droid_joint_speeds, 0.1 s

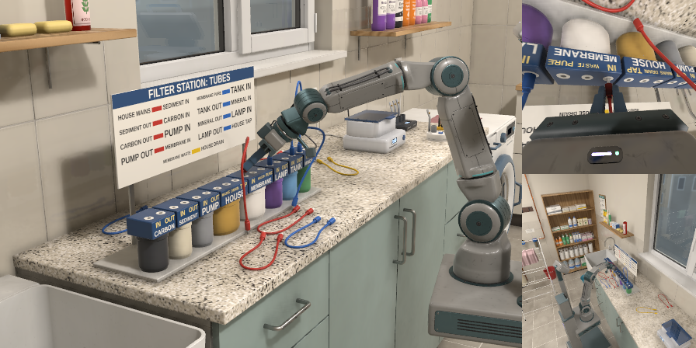R joints 11 13 38 96 -35 32 37, 643 188 1067, 71 11 -69, -15 99 0, 13. Torso joints 369. Base. Camera 5 1840 1523, 33 -91 -26, -94 -34 -2

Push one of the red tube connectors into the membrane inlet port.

[-0.05, 0.02, -0.07, 0.10, -0.10, -0.11, 0.11, 1.00, 0.000, 0.000, 0.000, 0.00]
